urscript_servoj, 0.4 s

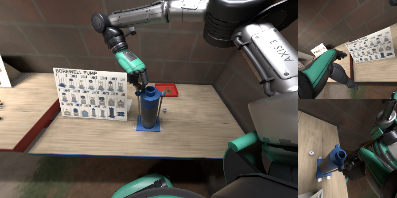R joints 124 14 -120 74 134 -115 -164, 453 -106 1048, -4 1 -100, -82 -57 3, 19, tips 15 31 124, 23 65 125, 6 66 124, -10 43 56, -22 42 51. L joints 91 62 -39 120 79 -109 47, 426 247 1210, 0 0 -100, -100 0 0, 96, tips 15 12 123, 21 -106 124, 4 -106 125, -13 -107 122, -28 -104 102. Torso joints 254. Base. Head -20 40. Camera 129 -29 1308, 64 -26 -72, -34 -94 4
servoj([2.1630, 0.2400, -2.0913, 1.2863, 2.3376, -2.0074, -2.8698]) # right
rq_move(204) # right
set_thumb([0.015, 0.031, 0.124]) # right
set_index([0.023, 0.065, 0.125]) # right
set_middle([0.006, 0.066, 0.124]) # right
set_ring([-0.010, 0.043, 0.056]) # right
set_little([-0.022, 0.042, 0.051]) # right
servoj([1.5962, 1.0845, -0.6819, 2.0894, 1.3830, -1.9082, 0.8243]) # left
rq_move(0) # left
set_thumb([0.015, 0.012, 0.123]) # left
set_index([0.021, -0.106, 0.124]) # left
set_middle([0.004, -0.106, 0.125]) # left
set_ring([-0.013, -0.107, 0.122]) # left
set_little([-0.028, -0.104, 0.102]) # left
set_torso([0.254])
set_base([0.000, 0.000, 0.0000])
set_head([-0.3494, 0.6993])

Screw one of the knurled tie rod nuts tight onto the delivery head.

servoj([2.1609, 0.2371, -2.1012, 1.2885, 2.3369, -1.9946, -2.8725]) # right
rq_move(243) # right
set_thumb([0.018, 0.055, 0.114]) # right
set_index([0.022, 0.053, 0.121]) # right
set_middle([0.006, 0.054, 0.120]) # right
servoj([1.5977, 1.0838, -0.6811, 2.0889, 1.3839, -1.9095, 0.8243]) # left
set_base([0.000, 0.000, 0.0002])
